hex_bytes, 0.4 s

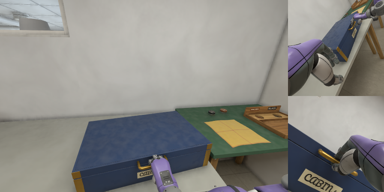R 34 440 363, -19 63 75, -15 -77 61, 0, tips 14 44 123, 21 53 125, 5 52 123, -13 53 123. L -399 320 98, 14 97 19, -57 24 -79, 32, tips 14 -23 124, 21 -70 125, 4 -70 125, -13 -71 121. Base. Head -14 20. Camera 562, 0 34 94, 100 0 0

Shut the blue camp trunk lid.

7FF7D881B800800800FFF8008008008008008007FE7F47F3800800800800800800800800800AAC800800800800800800800800800800800800800800800800800
